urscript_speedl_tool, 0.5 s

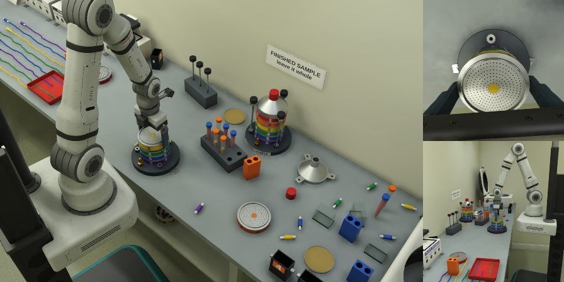R -199 1088 1064, 0 100 1, 76 0 -65, 107. Base. Camera 1203, 0 72 69, 100 0 0

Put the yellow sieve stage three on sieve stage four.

speedl(in_tool([0.000, 0.000, 0.013, 0.00, 0.00, 0.00]), a=5)
rq_move(30)
set_base([0.000, 0.000, 0.000])
